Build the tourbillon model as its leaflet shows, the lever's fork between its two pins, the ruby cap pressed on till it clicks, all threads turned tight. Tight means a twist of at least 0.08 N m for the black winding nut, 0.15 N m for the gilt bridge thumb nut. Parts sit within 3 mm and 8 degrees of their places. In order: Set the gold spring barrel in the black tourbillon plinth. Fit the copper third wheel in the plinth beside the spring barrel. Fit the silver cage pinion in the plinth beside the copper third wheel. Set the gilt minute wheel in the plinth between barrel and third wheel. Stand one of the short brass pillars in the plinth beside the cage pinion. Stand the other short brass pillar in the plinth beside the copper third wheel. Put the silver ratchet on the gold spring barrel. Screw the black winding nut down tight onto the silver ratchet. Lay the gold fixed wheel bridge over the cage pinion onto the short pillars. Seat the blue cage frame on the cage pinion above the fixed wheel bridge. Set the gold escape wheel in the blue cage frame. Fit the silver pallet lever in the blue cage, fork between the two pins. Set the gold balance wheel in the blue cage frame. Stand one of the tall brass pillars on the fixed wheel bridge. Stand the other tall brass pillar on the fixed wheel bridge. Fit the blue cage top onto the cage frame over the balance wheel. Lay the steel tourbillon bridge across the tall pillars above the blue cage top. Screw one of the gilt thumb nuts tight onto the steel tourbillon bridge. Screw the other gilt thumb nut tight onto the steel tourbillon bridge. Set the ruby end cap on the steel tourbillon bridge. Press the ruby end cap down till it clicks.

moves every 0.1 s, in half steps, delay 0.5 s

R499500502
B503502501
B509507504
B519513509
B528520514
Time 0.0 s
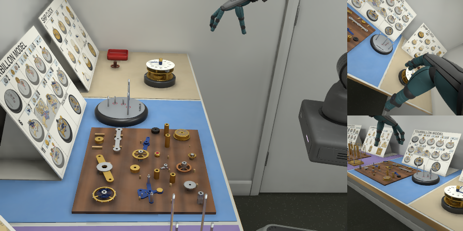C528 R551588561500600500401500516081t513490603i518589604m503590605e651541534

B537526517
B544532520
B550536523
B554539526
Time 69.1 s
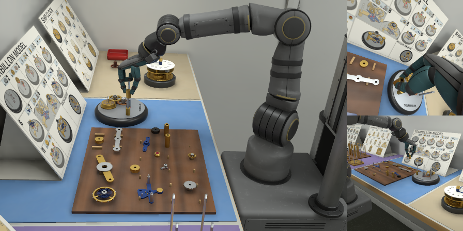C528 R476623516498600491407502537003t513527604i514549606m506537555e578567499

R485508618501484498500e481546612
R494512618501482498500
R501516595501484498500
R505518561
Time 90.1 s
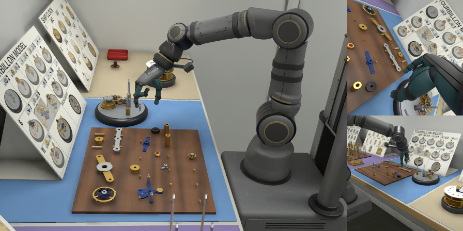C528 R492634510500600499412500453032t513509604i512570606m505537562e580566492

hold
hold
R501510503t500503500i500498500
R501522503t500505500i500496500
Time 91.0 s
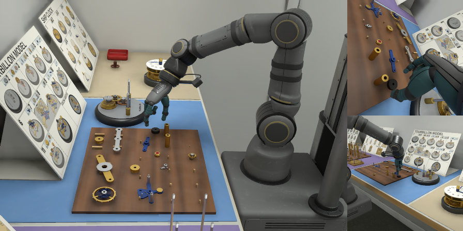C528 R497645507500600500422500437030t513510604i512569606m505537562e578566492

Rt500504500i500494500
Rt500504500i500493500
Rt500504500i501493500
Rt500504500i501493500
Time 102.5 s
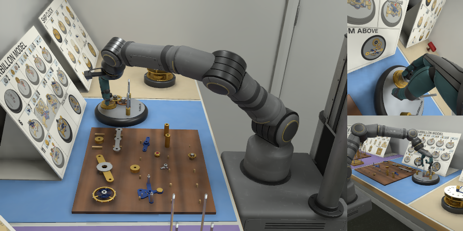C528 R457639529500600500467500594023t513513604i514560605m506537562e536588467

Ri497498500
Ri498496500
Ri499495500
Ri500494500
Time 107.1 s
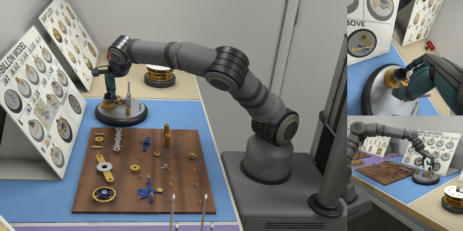C528 R462639533500600500467500594028t513513604i512571606m506537562e540585467

R457500487
R453502500
R466502518i501501501
R481500528i500502501
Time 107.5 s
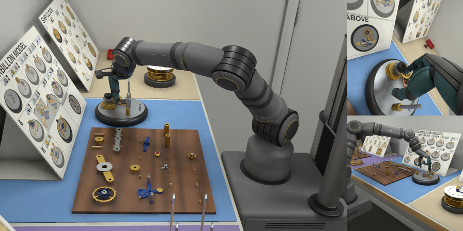C528 R464639529500600500468500595027t513513604i511567605m506537562e542584464

R493498535i500503501
R507500535i500503500
R518500534i499505500
R521500529i498509500
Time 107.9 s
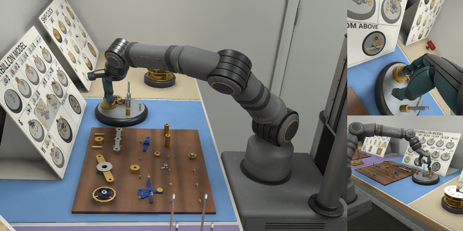C528 R458640527500600500467500594024t513513604i513563605m506537562e537587465

Ri498513501
Ri497515501
Ri496517501
Ri495519501
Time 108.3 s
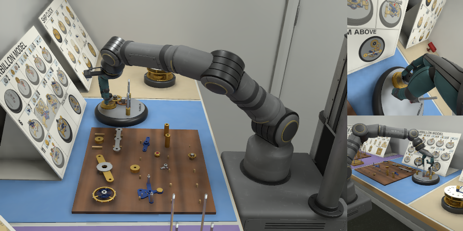C528 R456639530500600500466500594022t513513604i515559605m506537562e536588468

Ri494520500
Ri494520500
Ri493521499
Ri493520498
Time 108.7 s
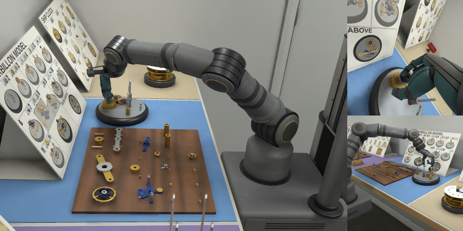C528 R458639532499600500465500594021t513513604i516557604m506537562e537586468

Ri492519498
Ri492517497
R510494512i492516497
R511486514i492514497
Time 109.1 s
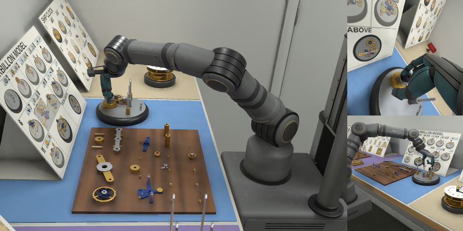C528 R458639532499600500465500594023t513513604i515561605m506537562e537586468

R508472524500506500500i493512498
R506468532500510500500i494509498
R501490532500510500500i497500499
R496516525500510500500i502489501
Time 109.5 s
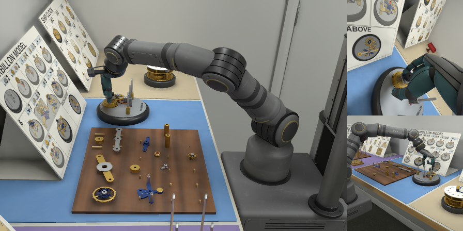C528 R458639532500600500465500594027t513513604i513568606m506537562e537586468

R497528519i503487501
R499524511i503489501
R500514504
hold
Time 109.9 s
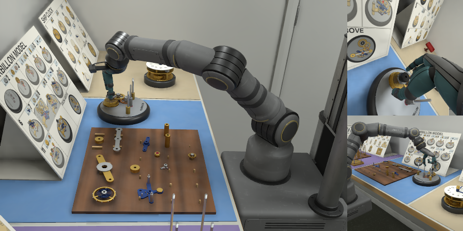C528 R459636536500600500468500595033t513513604i509581604m506537562e536586470

hold
hold
R499500502500494500500
R499500502500458500500
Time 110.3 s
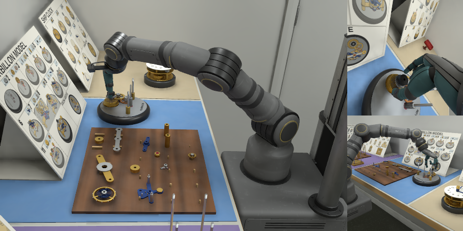C528 R459639538500600500471500596027t513513604i512568605m506537562e534588471

R501500503498418499500
R502502501498392499500
R502500501500384500500
R500498500501392503500
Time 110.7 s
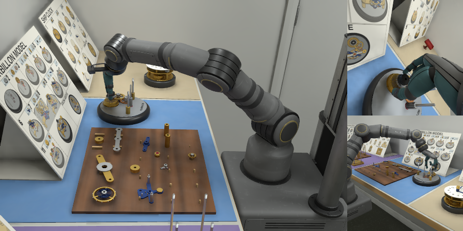C528 R459640538500600500471500596026t513513604i513566605m506537562e534588471

R498494499501398503500
R498492499501402503500
R498494499501400503500e509498570
R498494499499388502500
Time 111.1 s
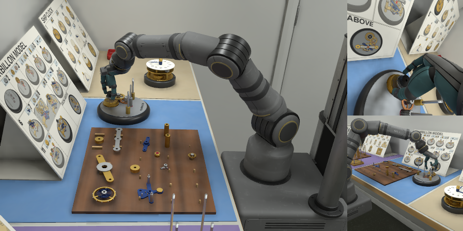C528 R459641539501600499431502572026t513513604i513566605m506537562e542578480

R497496501498382504500
R499496502498406504500
hold
R500498500
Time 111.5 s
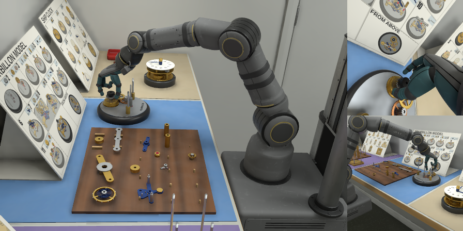C528 R459641538501600500404501526026t513513604i513566605m506537562e548574493

R500500500497492501500
hold
hold
hold
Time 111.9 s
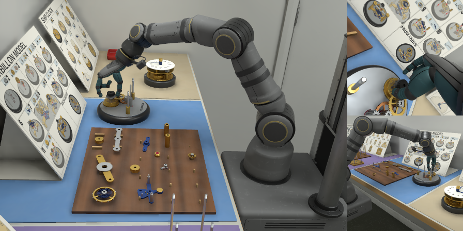C528 R459640539500600501403500475026t513513604i513566605m506537562e545578502

R500492500
R500484500
R500476500500510500500
R498474499500520500500
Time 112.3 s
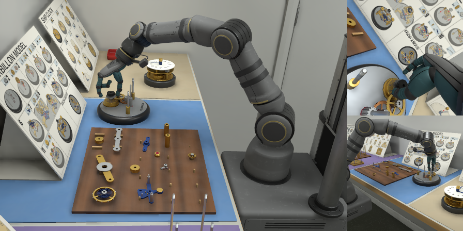C528 R459640539500600500404500472026t513513604i513566605m506537562e544578503

R500478500500532500500
R500486500500538500500
R500490500500540500500
R499494502500542500500
R501496503500544500500
